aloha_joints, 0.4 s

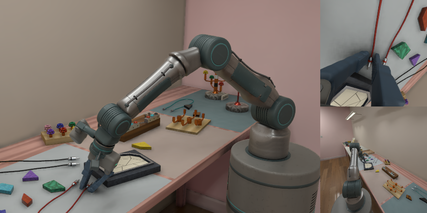R joints -63 48 75 -27 44 159, 430 611 13, 39 8 -92, 90 18 40, 14. Torso joints 101. Base. Camera -299 1431 604, 48 -83 -29, -86 -51 3
[-1.097, 0.844, 1.315, -0.465, 0.774, 2.772, 0.15, 0.101, 0.000, 0.000, 0.000]

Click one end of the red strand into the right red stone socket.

[-1.099, 0.857, 1.312, -0.484, 0.771, 2.787, 0.09, 0.100, 0.000, 0.000, 0.000]
